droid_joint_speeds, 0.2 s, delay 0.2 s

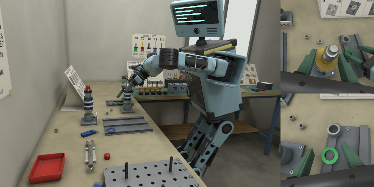R joints 108 43 -115 103 40 -33 -118, 590 -156 62, 62 35 -70, 49 -87 0, 61. L joints 117 14 -108 105 48 -68 -88, 545 -26 163, 69 -17 -71, -23 -97 0, 48. Torso joints 471. Base. Camera 619 1209 463, -13 -96 -26, -99 12 4

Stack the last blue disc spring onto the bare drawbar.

[0.00, 0.00, 0.00, 0.00, 0.00, 0.00, 0.00, 0.45, 0.00, 0.00, 0.00, 0.00, 0.00, 0.00, 0.00, 0.42, 0.000, 0.000, 0.000, 0.00]
